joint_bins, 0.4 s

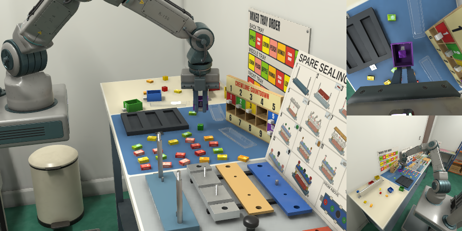R joints 55 47 44 93 -30 54 -75, 567 -210 81, 4 12 -99, 96 -29 0, 13. Torso joints 505. Base. Camera 206 -1472 558, 20 91 -36, 97 -22 -3

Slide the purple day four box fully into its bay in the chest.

129 124 116 126 138 120 160 15 128 128 128 128
